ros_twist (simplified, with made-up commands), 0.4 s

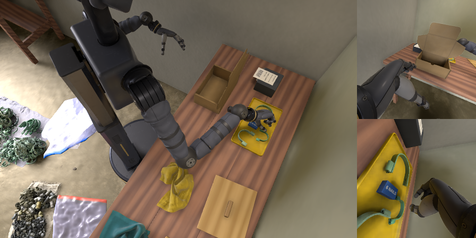R 550 -476 866, 19 -63 -75, 98 17 10, 10, tips 15 29 125, 16 64 125, 6 44 74, -10 40 66, -21 39 60. L 383 141 949, -21 -72 -66, -91 39 -14, 96, tips 15 12 123, 21 -106 124, 4 -106 125, -13 -107 122, -28 -105 102. Base. Camera -61 -675 1915, 22 40 -89, 85 -53 -3

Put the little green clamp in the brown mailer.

right_twist: {linear: {x: 0.001, y: -0.008, z: -0.023}, angular: {x: 0.00, y: 0.00, z: -0.04}}
right_gripper: {position: 0.011}
right_thumb: {thumb_x: 0.000, thumb_y: 0.000, thumb_z: 0.000}
right_index: {index_x: 0.000, index_y: 0.000, index_z: 0.000}
right_middle: {middle_x: 0.000, middle_y: 0.000, middle_z: 0.000}
right_ring: {ring_x: 0.000, ring_y: 0.000, ring_z: 0.000}
right_little: {little_x: 0.000, little_y: 0.000, little_z: 0.000}
left_twist: {linear: {x: 0.001, y: 0.001, z: 0.001}, angular: {x: 0.00, y: 0.00, z: 0.00}}
left_gripper: {position: 0.096}
left_thumb: {thumb_x: 0.000, thumb_y: 0.000, thumb_z: 0.000}
left_index: {index_x: 0.000, index_y: 0.000, index_z: 0.000}
left_middle: {middle_x: 0.000, middle_y: 0.000, middle_z: 0.000}
left_ring: {ring_x: 0.000, ring_y: 0.000, ring_z: 0.000}
left_little: {little_x: 0.000, little_y: 0.000, little_z: 0.000}
cmd_vel: {linear: {x: 0.000, y: 0.000}, angular: {z: 0.000}}
